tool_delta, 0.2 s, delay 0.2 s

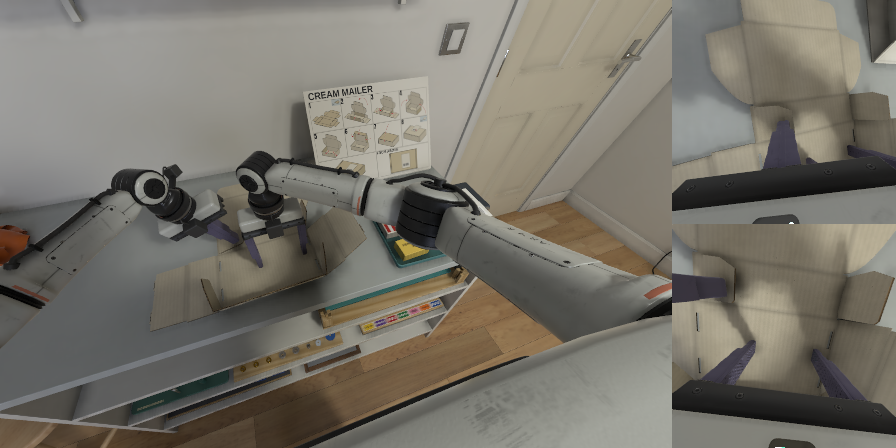R -140 529 369, 0 100 0, 94 0 35, 104. L -274 512 414, 24 92 31, 88 -34 33, 0. Base. Head -18 48. Camera 543, 0 74 67, 100 0 0

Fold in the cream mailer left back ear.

R500501516500500500500 L502491438515491502500 B500500500
